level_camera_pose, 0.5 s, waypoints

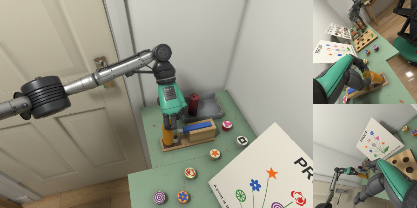R -26 450 -41, -31 -10 94, 91 26 33, 96, tips 15 -12 123, 21 106 124, 4 106 125, -13 107 122, -28 104 102. L -2 542 384, -1 100 1, -24 -1 97, 21, tips 16 -28 124, 24 -64 125, 7 -65 125, -11 -42 56, -22 -42 51. Base. Camera 691, -6 76 65, 100 7 0
R494612240469490594591526533096t500500500i500500500m500500500r500500500l500500500 L499635346499600501476499597021t500500500i500500500m500500500r500500500l500500500 B500500500

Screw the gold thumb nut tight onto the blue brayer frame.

L499636346499600501430499571027t500504500i500497500m500497500
